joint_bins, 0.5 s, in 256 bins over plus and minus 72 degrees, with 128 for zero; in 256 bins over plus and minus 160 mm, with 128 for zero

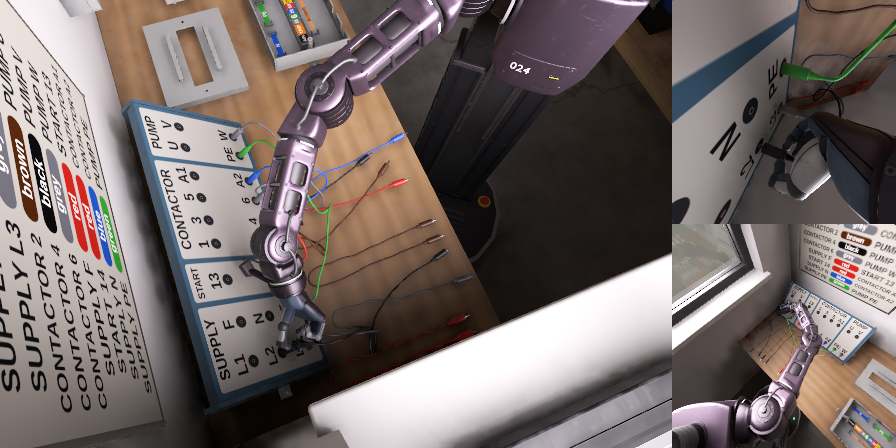R joints 67 40 -79 46 -49 36 -7, 709 -255 128, 97 15 -19, -24 69 -68, 7, tips 15 25 91, 15 54 92, 5 37 62, -8 33 55, -18 33 50. Torso joints 745. Base. Camera 750 -201 958, -33 -7 -94, -32 95 4

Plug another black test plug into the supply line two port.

128 128 128 128 128 128 128 11 128 128 127 129 125 128 128 128 128 128 128 128 128 128 128 128 128 128 128
